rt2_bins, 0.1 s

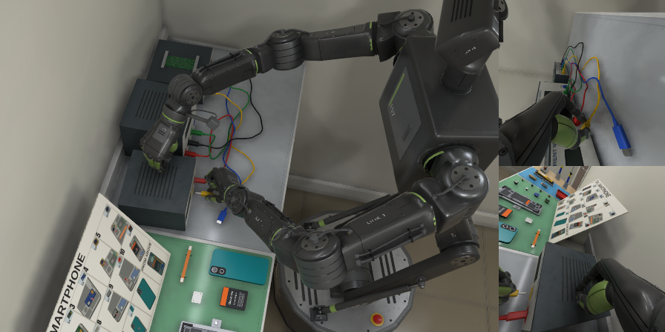R 647 -25 118, 4 4 -100, 61 79 5, 0, tips 13 39 122, 17 50 123, 7 45 63, -10 43 56, -22 42 51. L 522 8 43, 58 -13 -80, 17 98 -3, 2, tips 15 -34 124, 16 -57 125, 7 -45 63, -10 -43 57, -22 -42 51. Base. Camera 562 750 1345, -10 -53 -84, -100 5 8

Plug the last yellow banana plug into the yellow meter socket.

0 128 128 128 128 128 128 255 128 128 128 128 128 128 128 128 128 128 128 128 128 128 128 130 128 128 128 128 128 254 128 128 128 128 128 128 128 128 128 128 128 128 128 128 128 128 128 128
